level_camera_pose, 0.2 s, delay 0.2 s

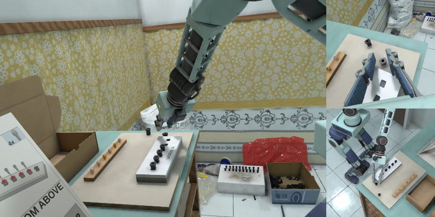R -30 323 865, -27 67 69, 93 0 36, 30. Base. Camera 396, -3 29 95, 99 11 0
R493581466473567569593500536030 B500500500

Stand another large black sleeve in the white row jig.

hold
